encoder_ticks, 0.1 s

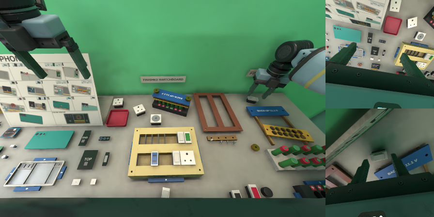R joints 112 47 -79 56 82 -92 28, 623 -464 55, 0 -1 -100, -34 -94 1, 55. L joints 154 50 -101 102 115 -101 52, 474 267 271, 0 0 -100, 0 -100 0, 110. Torso joints 371. Base. Head 0 50. Camera 204 0 449, 64 0 -77, 0 -100 0
3325,2588,1151,2690,2984,998,2367,55,3798,2613,898,3206,3353,900,2643,110,371,0,0,2048,2049,2618

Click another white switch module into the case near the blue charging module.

3306,2583,1152,2684,2979,1017,2366,55,3798,2613,899,3207,3353,900,2643,110,371,0,0,2048,2050,2617
